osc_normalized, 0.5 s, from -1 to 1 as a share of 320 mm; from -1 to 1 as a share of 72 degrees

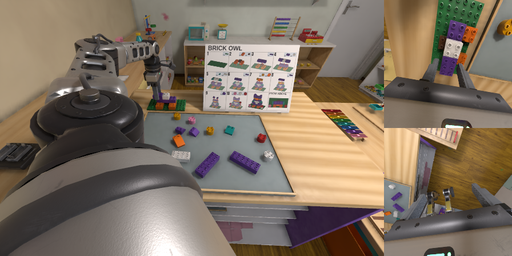R 495 -220 340, 0 0 -100, 0 -100 0, 110. L 265 730 64, 0 0 -100, -53 -84 0, 45. Base. Head 60 43. Camera 81 72 453, 36 63 -68, 87 -50 0

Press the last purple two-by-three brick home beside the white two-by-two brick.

[0.000, 0.000, 0.000, 0.000, 0.000, 0.000, -1.00, -0.001, -0.014, 0.057, 0.000, 0.000, -0.004, 0.19, 0.000, 0.000, 0.000, 0.000, 0.000]
